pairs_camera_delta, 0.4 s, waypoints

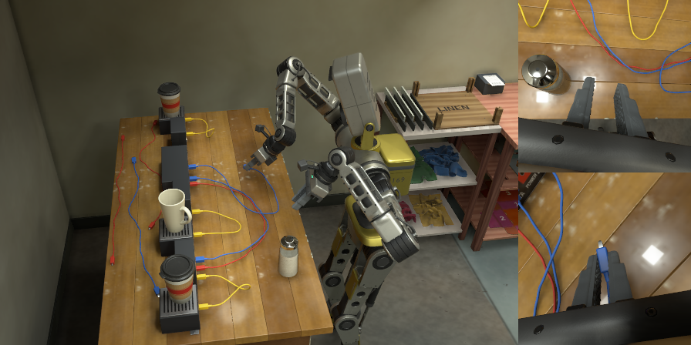R -38 -24 2083, -62 50 60, 47 -38 80, 10. L 114 90 1691, -57 63 52, 4 -61 79, 24. Base. Camera 2411, 0 -79 -61

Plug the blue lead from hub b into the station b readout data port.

R: position x=-1 y=-6 z=-2 rotation rx=-11.8 ry=-22.2 rz=-16.5 grip=-10 | L: position x=+0 y=-1 z=+1 rotation rx=-0.2 ry=-0.1 rz=-0.2
